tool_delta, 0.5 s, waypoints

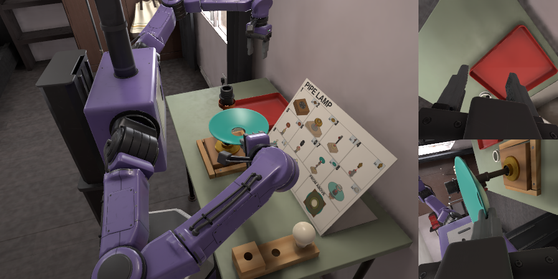R 72 526 595, -18 43 88, 8 90 -42, 2. L 177 553 1200, 0 100 0, 77 0 -64, 59. Base. Camera 1545, -3 65 76, 100 5 0

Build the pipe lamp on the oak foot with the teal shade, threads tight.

R510374570500489495498 L500499500500500500500 B500500500
